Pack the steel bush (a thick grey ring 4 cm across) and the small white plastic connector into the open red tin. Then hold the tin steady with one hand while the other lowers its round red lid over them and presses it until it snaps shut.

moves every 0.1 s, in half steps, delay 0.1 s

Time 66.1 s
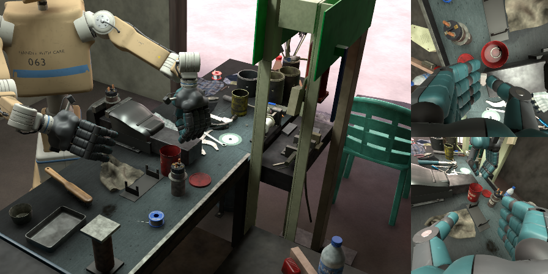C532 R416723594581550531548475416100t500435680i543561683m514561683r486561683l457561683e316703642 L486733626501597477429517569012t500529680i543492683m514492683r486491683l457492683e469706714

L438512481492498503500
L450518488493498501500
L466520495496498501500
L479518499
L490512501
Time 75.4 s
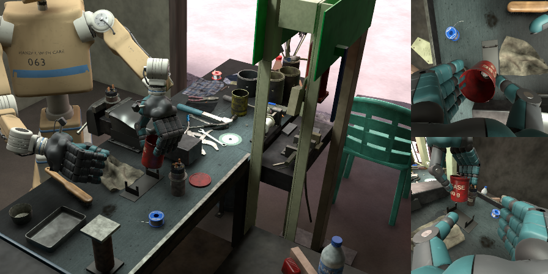C532 R416735580597525496500481402100t500435680i543561683m514561683r486561683l457561683e308729655 L457732601494596472417511555070t500550680i543454683m514454683r486454683l457454683e448713688

R490506485504518490500 L437504433501490501500
R490502490501514493500 L437494433500484497500
R491500494501508496500 L436484434497482494500
R496498499500504497500 L443472441494482492500
R497496503 L452468449494482492500
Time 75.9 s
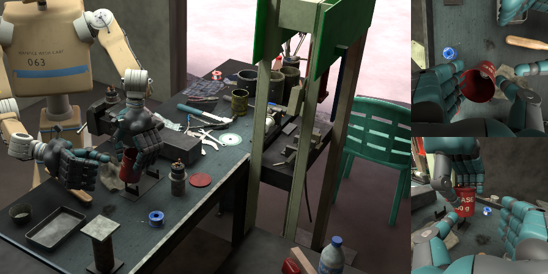C532 R414737575597518484486485402100t500435680i543561683m514561683r486561683l457561683e307732659 L440732582497596472411510544070t500550680i543454683m514454683r486454683l457454683e430707672

L466472466494486494500
L479480482496492496500
L491488494497496497500
hold
L497496503
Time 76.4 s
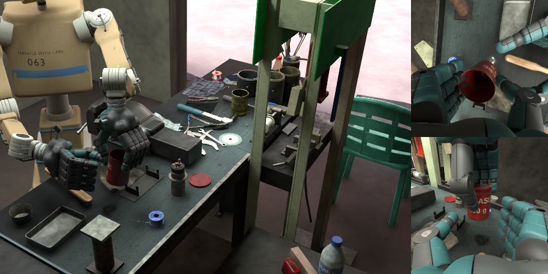C532 R414737575597518483486485402100t500435680i543561683m514561683r486561683l457561683e308733659 L434728574504595470407515535070t500550680i543454683m514454683r486454683l457454683e425704668

hold
hold
hold
R504496504
R513498504
R525500505
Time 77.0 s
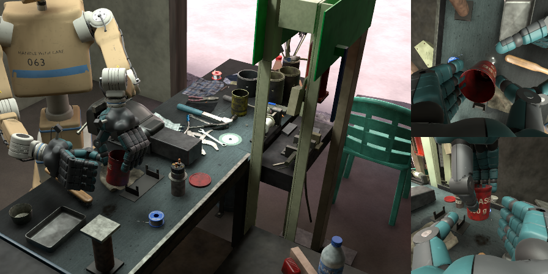C532 R415737575597518483486485402100t500435680i543561683m514561683r486561683l457561683e308732659 L434728574504595469408515535070t500550680i543454683m514454683r486454683l457454683e425704668

R534502505
R538502504
R537502500
R533500498
R530500501
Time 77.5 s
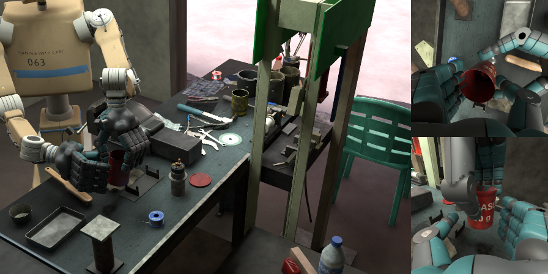C532 R426739575597518484486485402100t500435680i543561683m514561683r486561683l457561683e315724655 L434728574504595469408515535070t500550680i543454683m514454683r486454683l457454683e425704668

R521498501
R511496503
hold
R496494507
hold
